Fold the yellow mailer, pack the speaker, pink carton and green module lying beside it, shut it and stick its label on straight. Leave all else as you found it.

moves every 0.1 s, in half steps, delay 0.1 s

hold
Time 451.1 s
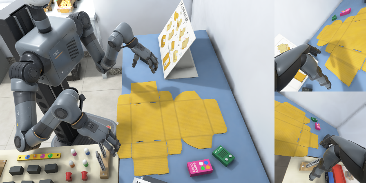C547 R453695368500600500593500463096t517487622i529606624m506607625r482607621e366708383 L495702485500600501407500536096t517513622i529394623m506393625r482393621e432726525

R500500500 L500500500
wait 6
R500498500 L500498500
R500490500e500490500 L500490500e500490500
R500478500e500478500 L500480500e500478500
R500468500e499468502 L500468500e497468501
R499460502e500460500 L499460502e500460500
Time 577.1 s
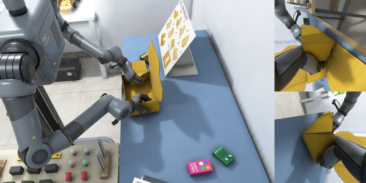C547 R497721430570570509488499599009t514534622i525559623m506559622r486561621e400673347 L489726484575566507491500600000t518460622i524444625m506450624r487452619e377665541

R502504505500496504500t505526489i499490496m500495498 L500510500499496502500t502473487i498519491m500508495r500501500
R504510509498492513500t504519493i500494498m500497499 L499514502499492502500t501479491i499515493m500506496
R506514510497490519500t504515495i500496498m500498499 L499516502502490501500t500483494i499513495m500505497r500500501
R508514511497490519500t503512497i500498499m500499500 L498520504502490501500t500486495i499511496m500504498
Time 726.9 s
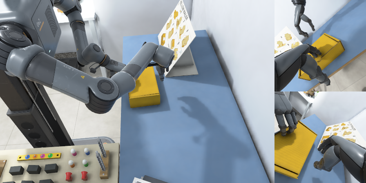C547 R517695462507600500499500600044t517517624i526578625m506576625r485575621e465627369 L464711470507600500400507501088t517505624i528402625m506400624r483401621e399643550

Rt500474498i502524498m500527500r502467457
Rt500481497m500522498r501481459
Rt500490498i501508498r500495475
Rm500504499r500501489
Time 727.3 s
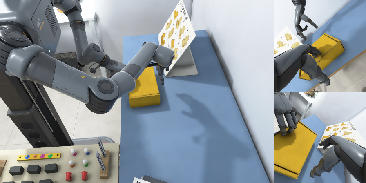C547 R517695462507600500499500600096t517490622i529605624m506605625r487540575e465627369 L464711470507600500400507501088t517505624i528402625m506401625r483401621e399643550

Rr500500494
R499496493500502500500t500502501i500498501m500496500 L500498500t500499500i500502500m500503500r500501500
R496480458505510498500t500508502i499492501m500491500 L502470505499504502500t500494500i499508500m500508500r501507500
R493464420513520496500t500511501i499489501m500487500 L508442511500510500500t500490500i499511500m500511500r501511500
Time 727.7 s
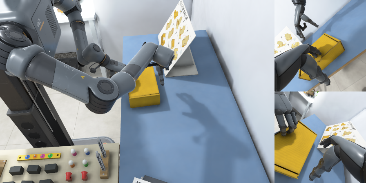C547 R517695462507600500499500600096t517488622i529605624m506606624r487540567e464627368 L464710470507600500400507501087t517505624i528402625m506401625r483401621e399643550

R489458401519524494500t500510501i499488500m500487500 L512444515500516500500t500491500i499510500m500512500r501511500
R489456398519526494500t500512500i499489500m500487500 L519462521502524501500t500492499i499510500m500512500r501511500
R491456402516526495500t500512500i499489500m500488500 L525478530502530501500t500492500i499510500m500512500r501511500e520434537
R492458404516524495500t500511500i499489500m500488500 L529490537501532503500t500491500i499511500m500512500r501511499e520428537
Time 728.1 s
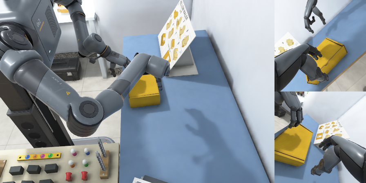C547 R516684439513598511519486597068t517503624i527588625m506588624r487540567e450624340 L468699474506600500402506517059t517493624i527417625m506418625r484417621e402630559

R491458406516524495500t500511500i499489500m500488500 L529494539501534503500t500491500i500505500m500505500r500505499
R489458402516526495500t500510500i499489500m500488500 L529494539500536500500t500491500i499506500m500504500r500505500
R482464402517526493500t500510500i499489500m500490500 L529494537500536500500t500500499i500504499r500504500
R477470403517528493500t500510500i499494500m500495500 L527496536501534503500t501488498i499511498m500506499
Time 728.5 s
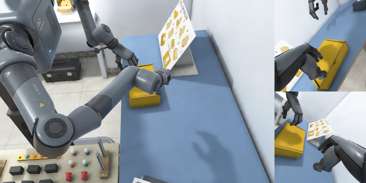C547 R514675419521596520536473590040t517517624i526574625m506572624r487540567e433616323 L474698483505600499410505542039t517482624i526426625m506426625r485425621e405615564

R471478407519528494500t500502500 L529496537501534503500t500497500i500501500m500501500
R463484412520528492500t501513497i499491498m500492498r500500498 L530496538502534501500t500491499i500504500m500503499
R460490419517528493500t500503500i500498500m500499500r500500499e400476472 L527494536502532501500t499502500i500496500m500498500
R458494427517526493500t500509498i500495499m500496499r500500499e401494484 L524494532501530503500t500502500i500497500
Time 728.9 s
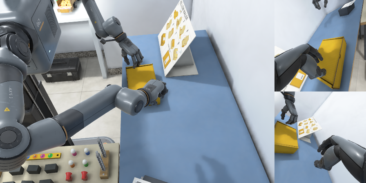C547 R508670401530591527550461578027t517524623i525568625m506567624r487540567e417609315 L480697490504600499422503562030t517477623i526431624m506429624r485428621e409606566

R459496430517524493500t499497501i500503501m500503501r500500501e398510494 L523496530501528503500
R461498431516524495500i500503500 L523496530502528501500
R465496431516524495500e439516505 L521498529502528501500e552438481
R472496444512520495500e421510510 L518498522501522503500e555440476
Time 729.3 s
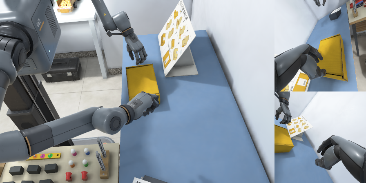C547 R499669384541586532562449559024t517527623i525567625m506567624r487540567e391609313 L485696498502600499440502580034t517478623i526428624m506428624r485428621e421590563

R477498457510516494500e436512512 L515498519501516503500e555442471
R479498461509514496500 L517498529506512501500e542454474
R481498462508514497500 L513498527506514501500e527474482
R477498457509516496500 L512496515501520503500e509502496
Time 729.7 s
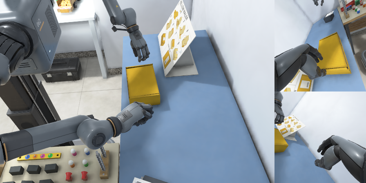C547 R494668374547582533566442548026t516526624i525568624m506568624r487540567e378610316 L489695504502600501449501586034t517478623i526428624m506428624r485428621e430581559

R466498443514522494500 L521492517498528504500
R459500430517528493500 L525492530499532502500
R459504430518530491500 L527494536501534503500
R461508436520530492500 L525494530501530503500
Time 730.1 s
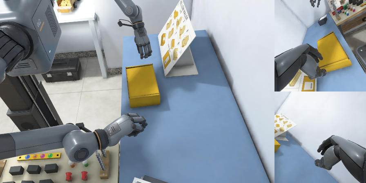C547 R488667362555577533570436532026t516526624i525568624m506568624r487540567e366611320 L493694508501600500466501594034t517478623i526428624m506428624r485428621e429586560

R465514440520530492500 L515498514500516500500
R466516443520530492500 L505500503
R464516446520530492500
R465520449517530493500
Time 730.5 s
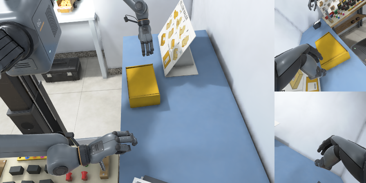C547 R480669348567568530570429506026t516526624i525568624m506568624r487540567e352616330 L496693512500600500479500598034t517478623i526428624m506428624r485428621e430590559

R471526456517526493500
R477536461514522494500
R486550470509516496500
R494564481505510498500e516530504
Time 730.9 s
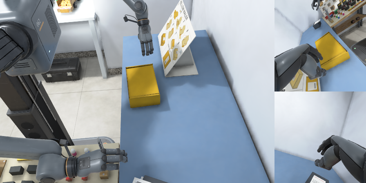C547 R473676337576560523564426481026t516526624i525568624m506568624r487540567e346624340 L496693512500600500479500598034t517478623i526428624m506428624r485428621e430589559

R501576489
R504584496
R505586498500500500500
R505572498
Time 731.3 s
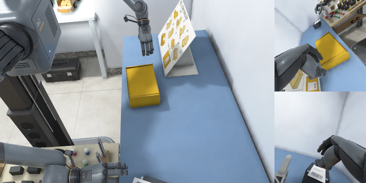C547 R473694335578559522563425478026t516526624i525568624m506568624r487540567e354632338 L496693512500600500479500598034t517478623i526428624m506428624r485428621e430589559

R503538499
hold
hold
hold
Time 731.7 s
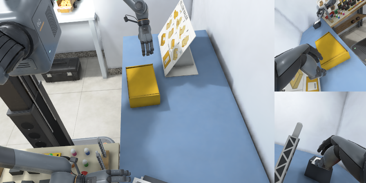C547 R474701335578559522563425478026t516526624i525568624m506568624r487540567e356634338 L496693512500600500479500598034t517478623i526428624m506428624r485428621e430589559

hold
R506528487
R511552479500502500500
R522544479
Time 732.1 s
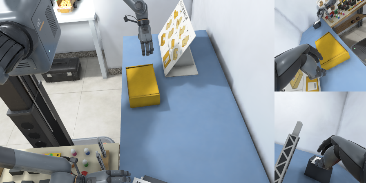C547 R475705333578559522563426478026t516526624i525568624m506568624r487540567e360637338 L496693512500600500479500598034t517478623i526428624m506428624r485428621e430589559

R528528485
R530512486
R528504489
R517500493
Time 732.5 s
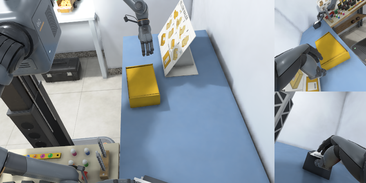C547 R481710330578559521562425477026t516526624i525568624m506568624r487540567e367641337 L496693512500600500479500598034t517478623i526428624m506428624r485428621e430589559

hold
hold
Rt500503500i500498500m500498500
Rt500506500i500496500m500495500
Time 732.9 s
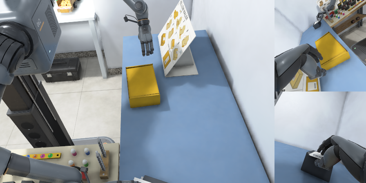C547 R482710329578559521563426477026t516526624i525568624m506568624r487540567e367641337 L496693512500600500479500598034t517478623i526428624m506428624r485428621e430589559

hold
Rt500505500i500496500m500495500
Rt500504500i500496500m500495500
Rt500504500i500496500m500495500
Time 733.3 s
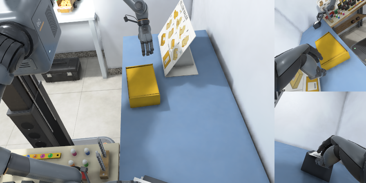C547 R482710329578559521563426477015t516532624i525564624m506562624r487540567e367642337 L496693512500600500479500598034t517478623i526428624m506428624r485428621e430589559

Rt500504500i500496500m500495500
Rt500504500i500496500m500500499
Rt500505500i500496500m500500499
R502502501t500505500i500495500 L500500500
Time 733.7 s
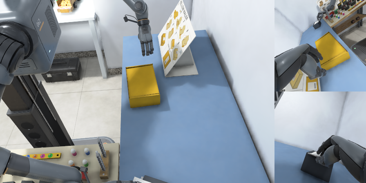C547 R482710329578559521563425477008t517536624i525559625m506560625r487540567e367641337 L496693512500600500479500598034t517478623i526428624m506428624r485428621e430589559

Rt500505500i500495500
Rt500505500i500495500
Rt501504498i500499499m500497499
Rt501509496i500497498m500495498r500500498
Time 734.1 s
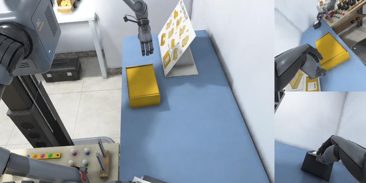C547 R482710329578559521563425477003t516539625i524555625m506561625r487540567e367641337 L496693512500600500479500598034t517478623i526428624m506428624r485428621e430589559

Rt502513495i500494497m500493497r500500497
Rt501511496r500500497
Ri499493498r500500497
Rt501509497r500500497
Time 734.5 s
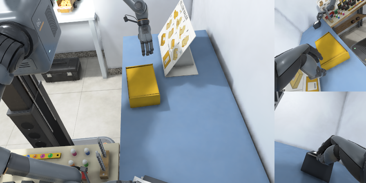C547 R482710329578559521562425477000t517542623i524555624m506560624r487540564e367641337 L496693512500600500479500598034t517478623i526428624m506428624r485428621e430589559

Rr500500497
Rr500500497
Rr500500497
R500500500
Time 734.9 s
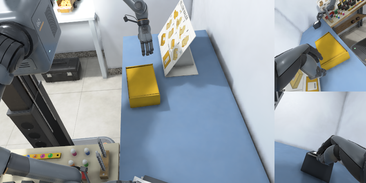C547 R482710329578559521562425477000t517542623i524555625m506559624r487540560e367641337 L496693512500600500479500598034t517478623i526428624m506428624r485428621e430589559

R496484503
R488464505i499493497r500501499
R475452510
R463448515t501505498i500496498m500499500r500501499
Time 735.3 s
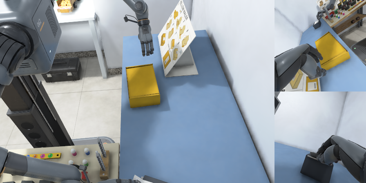C547 R481705330578559521563426477000t516543623i524554624m506557623r487541558e361638337 L496693512500600500479500598034t517478623i526428624m506428624r485428621e430589559

R455442518r500501499
R453436517i500495498r500501499e443446507
R459428515t501507498m500498499r500501499e445440506
R467424512t502508497i500494498m500497499
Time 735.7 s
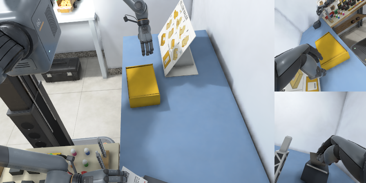C547 R472694333578560521563426477000t516542623i524554624m506558624r487542557e352630338 L496693512500600500479500598034t517478623i526428624m506428624r485428621e430589559

R482450509t502509497r500501500
Ri499493498
Rt501507498
R501502498t501505498i500495498m500498499
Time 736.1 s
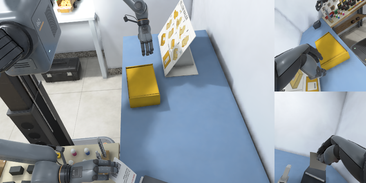C547 R467683335578559521563426477000t517543623i524554624m506558624r486543557e345622340 L496693512500600500479500598034t517478623i526428624m506428624r485428621e430589559

R502496501m500499499
R509468513502498501500
R521444529
R531446549501496498500
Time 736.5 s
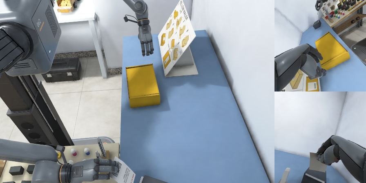C547 R469678337577559522563426477000t516542622i524554624m506558624r486543557e343621341 L496693512500600500479500598034t517478623i526428624m506428624r485428621e430589559

R537460568503492499500
R541478583503492499500
R541490592503492499500
R534496598503492499500
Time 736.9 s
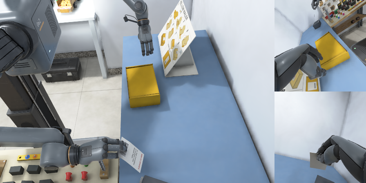C547 R477671353576559527564426479000t516542622i524554624m506558624r486543557e343631349 L496693512500600500479500598034t517478623i526428624m506428624r485428621e430589559

R525500602503492499500t501507498i500494498m500497500
R522502603503494499500t502509497i499493497m500497499
R521504605503494499500
R521504605503492499500m500497498
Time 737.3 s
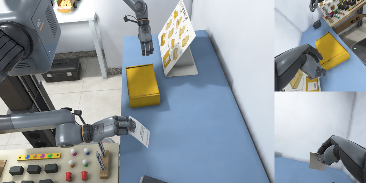C547 R483672376575558532565426481000t516542623i524554624m506557624r486543557e346644365 L496693512500600500479500598034t517478623i526428624m506428624r485428621e430589559

R520504602502492501500
R520506602502494501500m500497499
R519506604503494499500
R519506604503492499500t502508497m500498499
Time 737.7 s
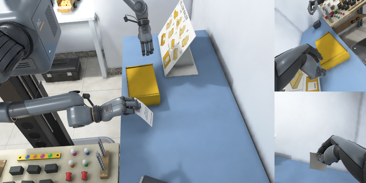C547 R487673399574557536566426483000t516542623i524554624m506557624r486543557e350651382 L496693512500600500479500598034t517478623i526428624m506428624r485428621e430589559

R518506603503492499500t502509497m500497499
R514512601504492497500t502507498m500498499
R508518600504492493500t502509497m500497499
R501524601504492488500t501505498i500495498m500499499
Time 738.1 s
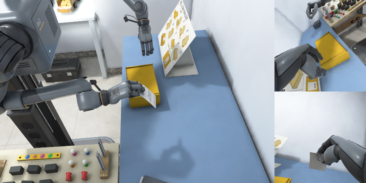C547 R490675420572556541565426485000t517542623i524554624m506557624r486543557e354653391 L496693512500600500479500598034t517478623i526428624m506428624r485428621e430589559

R494530600504490487500e532524476
R491534598504490487500e541530463
R489536597503490486500t501506498e552530468
R490538596504490484500e559530480
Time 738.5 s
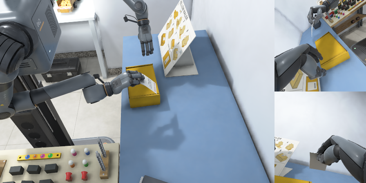C547 R489681445575546547558419487000t516542622i524554624m506558624r486543557e364660387 L496693512500600500479500598034t517478623i526428624m506428624r485428621e430589559

R492542592504490484500e567528491
R493546581504490488500e568526498
R492548565503492490500
R488544537
